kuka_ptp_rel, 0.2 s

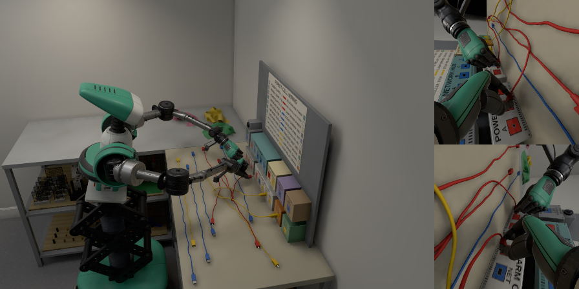R joints 103 38 -105 82 101 -21 -68, 695 -76 42, 71 0 -70, 1 100 0, 4, tips 16 33 124, 16 59 127, 7 45 64, -10 42 57, -21 41 52. L joints 102 36 -102 80 100 -23 -68, 700 66 43, 71 0 -71, 0 100 0, 3, tips 15 -33 125, 16 -59 126, 7 -45 64, -10 -43 57, -22 -41 52. Torso joints 190. Base. Camera 247 -1577 1091, 17 86 -48, 98 -19 -1

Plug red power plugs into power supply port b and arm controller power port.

R: PTP_REL {A1 0.08, A2 -0.08, A3 -0.01, A4 -0.01, A5 -0.08, A6 -0.03, A7 0.17}
R: GRIP(0.0)
L: PTP_REL {A1 -1.54, A2 -0.53, A3 1.95, A4 -2.07, A5 2.21, A6 -0.65, A7 -3.79}
L: GRIP(0.0)
